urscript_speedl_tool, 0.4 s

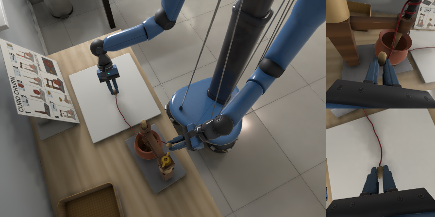R -256 1003 585, 17 86 -47, -94 0 -34, 16. L 23 925 281, -82 55 -17, -20 0 98, 16. Base. Camera 1054, -1 90 44, 100 2 0

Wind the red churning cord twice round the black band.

speedl(in_tool([-0.016, -0.007, 0.041, 0.00, -0.01, 0.00]), a=5) # right
rq_move(164) # right
speedl(in_tool([-0.012, 0.007, 0.024, 0.00, -0.03, 0.01]), a=5) # left
rq_move(164) # left
set_base([0.000, 0.000, 0.000])
